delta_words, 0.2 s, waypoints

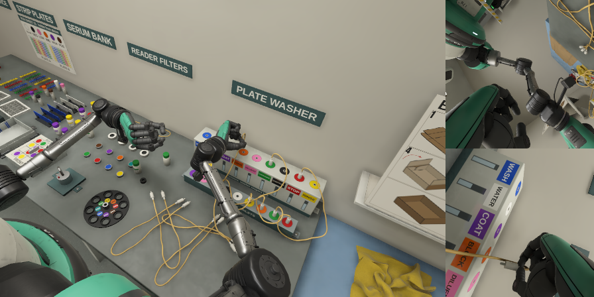R 110 566 617, 89 32 33, -34 -1 94, 0, tips 16 39 105, 19 52 107, 6 44 63, -10 43 56, -22 42 51. L -126 476 522, 99 -10 4, -4 0 100, 6, tips 17 -32 106, 18 -62 108, 6 -44 74, -10 -40 66, -21 -39 59. Base. Camera 754, 5 70 71, 100 -7 0

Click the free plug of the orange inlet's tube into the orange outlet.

R right 16 down 7 away 11 tipaway 1 tipright 2t504518489i504484489m500500501r500500500l501499500 L right 0 close 1t500500500i500500500m499500500r500500500l500500500 B500500500
